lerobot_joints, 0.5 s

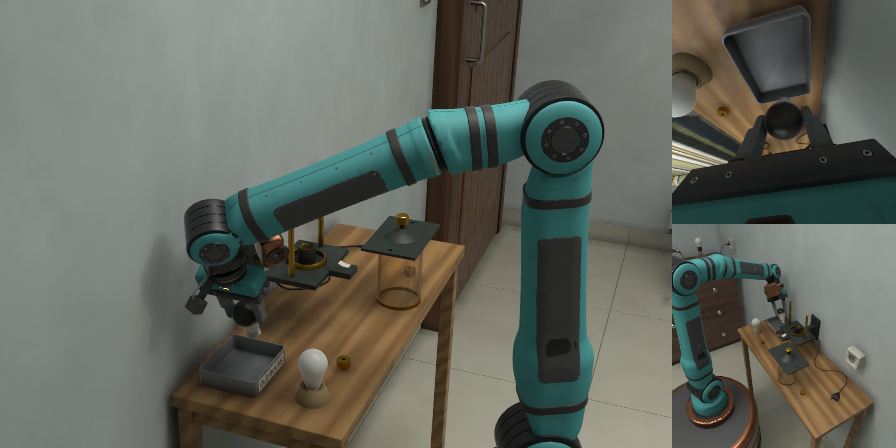R joints -5 -1 115 -26 79 120, 585 -53 856, -14 -43 -89, 95 -30 0, 48. Camera 335 1326 1662, 6 -91 -41, -100 -7 1
{"j1.pos": -4.5, "j2.pos": -1.1, "j3.pos": 114.7, "j4.pos": -25.5, "j5.pos": 78.5, "j6.pos": 119.7, "grip.pos": 44}

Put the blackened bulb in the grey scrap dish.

{"j1.pos": -4.6, "j2.pos": 0.9, "j3.pos": 117.6, "j4.pos": -25.1, "j5.pos": 74.9, "j6.pos": 124.6, "grip.pos": 43}
